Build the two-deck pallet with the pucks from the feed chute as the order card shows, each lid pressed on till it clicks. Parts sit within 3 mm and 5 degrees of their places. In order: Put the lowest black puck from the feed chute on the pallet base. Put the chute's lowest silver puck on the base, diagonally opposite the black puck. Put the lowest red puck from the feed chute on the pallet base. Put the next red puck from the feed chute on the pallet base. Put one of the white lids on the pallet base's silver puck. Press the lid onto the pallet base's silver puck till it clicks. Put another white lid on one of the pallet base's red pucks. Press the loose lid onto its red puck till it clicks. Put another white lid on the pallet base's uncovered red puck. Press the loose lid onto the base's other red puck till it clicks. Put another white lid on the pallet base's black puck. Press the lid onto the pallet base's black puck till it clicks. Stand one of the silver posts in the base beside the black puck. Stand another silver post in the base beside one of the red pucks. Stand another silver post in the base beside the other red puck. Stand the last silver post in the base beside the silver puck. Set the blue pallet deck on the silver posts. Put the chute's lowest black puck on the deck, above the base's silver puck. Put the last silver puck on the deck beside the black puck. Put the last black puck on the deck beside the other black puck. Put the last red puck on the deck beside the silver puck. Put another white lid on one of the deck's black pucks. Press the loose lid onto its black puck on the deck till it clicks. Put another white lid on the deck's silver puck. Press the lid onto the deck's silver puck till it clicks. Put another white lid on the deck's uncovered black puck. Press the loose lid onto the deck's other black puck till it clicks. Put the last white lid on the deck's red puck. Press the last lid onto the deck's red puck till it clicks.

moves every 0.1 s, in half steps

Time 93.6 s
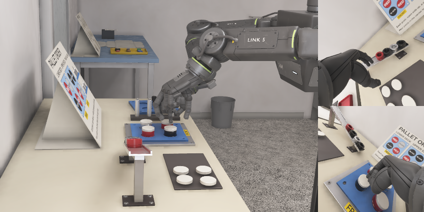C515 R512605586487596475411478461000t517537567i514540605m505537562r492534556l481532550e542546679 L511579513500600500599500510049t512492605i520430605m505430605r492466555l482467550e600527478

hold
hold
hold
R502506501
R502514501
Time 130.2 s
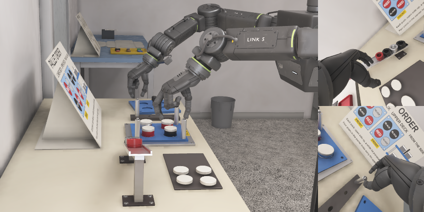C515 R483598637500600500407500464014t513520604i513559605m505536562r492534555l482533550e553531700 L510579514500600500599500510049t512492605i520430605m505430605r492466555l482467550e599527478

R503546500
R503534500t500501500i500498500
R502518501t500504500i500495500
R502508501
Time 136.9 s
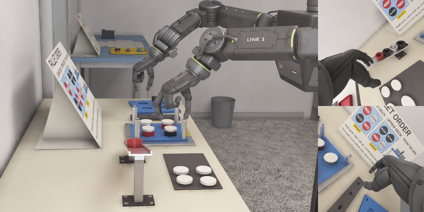C515 R489590636499600500404499471017t513519604i513560605m505537562r492534555l482533550e553527700 L510579514500600500599500510049t512492605i520430605m505430605r492466555l482467550e599527478

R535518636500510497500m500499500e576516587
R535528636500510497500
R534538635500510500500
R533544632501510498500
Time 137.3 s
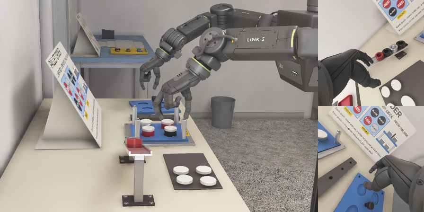C515 R494595659500600499403500477017t513519604i513560605m505536562r492534555l482533550e567531715 L510579514500600500599500510049t512492605i520430605m505430605r492466555l482467550e599527478

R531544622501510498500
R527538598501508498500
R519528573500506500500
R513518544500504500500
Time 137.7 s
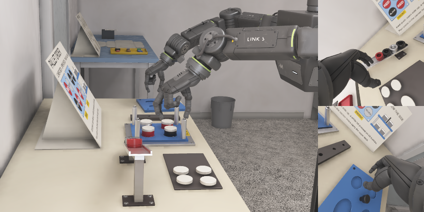C515 R498601675500600499402500481017t513519604i513560605m505536562r492534555l482533550e579535723 L510579514500600500599500510049t512492605i520430605m505430605r492466555l482467550e599527478

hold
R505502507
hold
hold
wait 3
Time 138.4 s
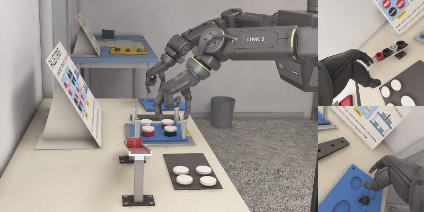C515 R499602677500600499402500482017t513519604i513560605m505536562r492534555l482533550e581536724 L510579514500600500599500510049t512492605i520430605m505430605r492466555l482467550e599527478

hold
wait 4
R509498510
R519498521
R535498537502500501500
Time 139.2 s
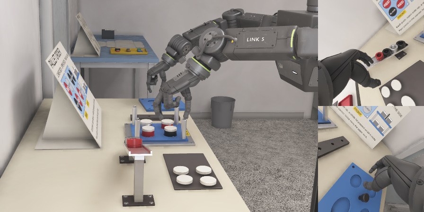C515 R500602679500600499402500482017t513519604i513560605m505536562r492534555l482533550e582536724 L510579514500600500599500510049t512492605i520430605m505430605r492466555l482467550e599527478

R546500548
R545502546
R536506538
R520522522
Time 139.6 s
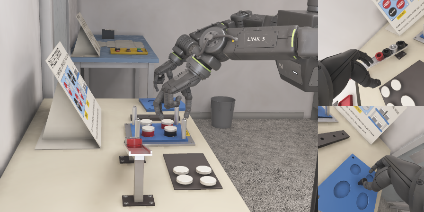C515 R507603686500600500402500482017t513519604i513560605m505536562r492534555l482533550e592538728 L511579514500600500599500510049t512492605i520430605m505430605r492466555l482467550e599527478

R509540510
R503550503
R503550500
R501536498
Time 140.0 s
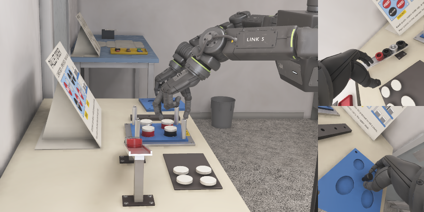C515 R508611687500600500402500482017t513519604i513560605m505536562r492534555l482533550e591539728 L510579514500600500599500510049t512492605i520430605m505430605r492466555l482467550e599527478

R503520500t500502500i499498500
R503510500t500504500i499496500
Ri500496500
Rt500504500i500495500
